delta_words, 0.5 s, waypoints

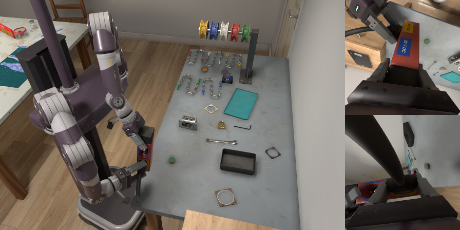R -171 1032 734, 80 12 59, -14 99 -1, 69. L -151 901 786, 43 89 -17, 17 10 98, 67. Base. Camera 1204, -3 69 72, 100 4 0

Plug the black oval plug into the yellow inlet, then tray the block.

R left 2 up 3 near 7 tipnear 3 ccw 1 close 10 L down 1 away 3 tipaway 1 cw 1 tipright 1 close 13 B500500500
